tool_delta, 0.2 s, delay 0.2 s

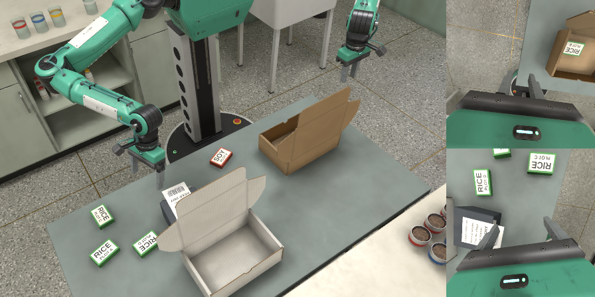R -275 931 735, -14 97 -20, -79 1 61, 99. L 402 864 1109, 0 100 -1, -84 0 -54, 35. Base. Camera 1048, -3 74 67, 100 5 0

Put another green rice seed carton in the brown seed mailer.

R586550522495501522500 L500500500 B500500500
